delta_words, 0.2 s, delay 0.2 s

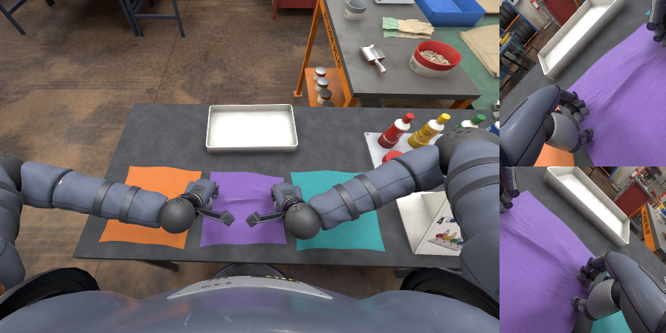R 86 639 229, 0 100 0, -8 0 100, 25, tips 15 29 124, 23 71 125, 6 65 125, -10 40 66, -22 40 58. L -120 640 241, 0 100 1, -17 1 -99, 20, tips 15 -32 124, 23 -70 125, 6 -64 125, -10 -40 66, -21 -39 59. Base. Head 0 60. Camera 1504, 0 87 50, 100 0 0

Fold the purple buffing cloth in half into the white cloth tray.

R right 1 away 1 tipaway 0 close 25t502525491i499487498m500489495r500500496l501499498 L left 1 down 1 tipaway 0 close 17t501487496i500507499m500506498r500500497l501500497 B500500500 E500500
